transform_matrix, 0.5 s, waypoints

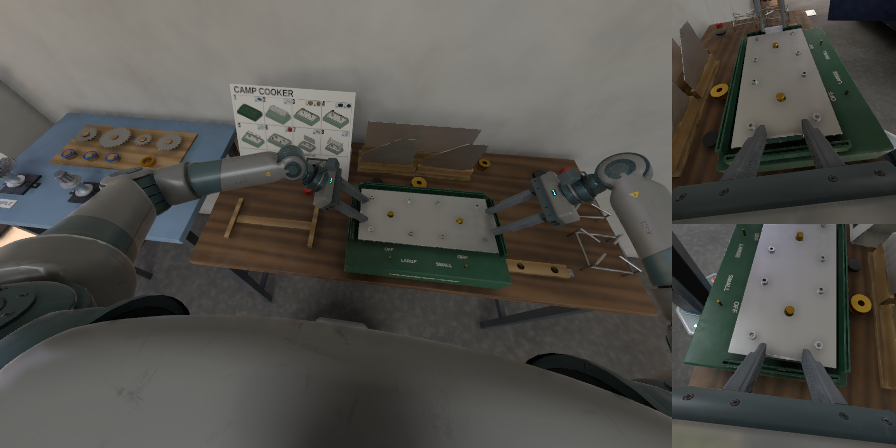R 526 -408 108, -2 53 -85, 100 3 0, 60. L 518 -22 106, 2 -75 -66, -100 -3 0, 60. Base. Head 8 60. Camera 121 8 691, 49 7 -87, 14 -99 0
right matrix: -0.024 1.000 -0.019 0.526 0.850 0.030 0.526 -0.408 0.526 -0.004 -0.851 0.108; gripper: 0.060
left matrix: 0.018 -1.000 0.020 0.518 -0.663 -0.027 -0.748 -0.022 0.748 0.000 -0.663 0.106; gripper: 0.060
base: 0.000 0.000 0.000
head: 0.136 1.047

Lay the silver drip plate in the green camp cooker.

right matrix: -0.019 1.000 -0.019 0.527 0.852 0.026 0.523 -0.407 0.523 -0.006 -0.852 0.095; gripper: 0.049
left matrix: 0.011 -1.000 0.017 0.518 -0.664 -0.020 -0.748 -0.021 0.748 -0.003 -0.664 0.094; gripper: 0.049
